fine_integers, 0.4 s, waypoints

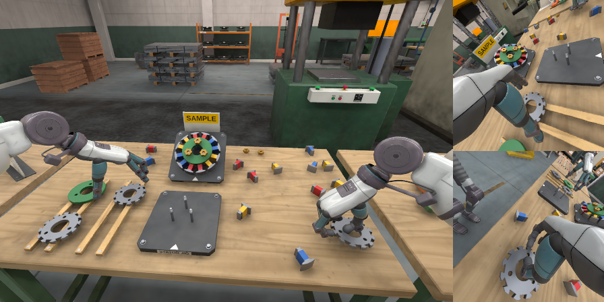R 625 -267 31, 1 -16 -99, -3 99 -16, 13, tips 24 33 135, 31 77 136, 9 56 78. L 720 371 77, 0 0 -100, -64 76 0, 119, tips 22 14 152, 30 -130 154, 6 -130 154. Base. Head 4 32. Camera 239 6 519, 85 6 -53, 7 -100 0
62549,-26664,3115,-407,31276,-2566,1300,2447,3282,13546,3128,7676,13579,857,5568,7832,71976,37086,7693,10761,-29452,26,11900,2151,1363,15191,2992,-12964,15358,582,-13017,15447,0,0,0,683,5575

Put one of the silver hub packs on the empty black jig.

62585,-26577,4360,-404,31188,-3244,0,2848,5384,12345,3039,5552,12339,857,5571,7822,71944,37126,7666,10762,-29452,35,11900,2151,1363,15191,2992,-12964,15358,582,-13016,15447,10,-21,2,676,5583
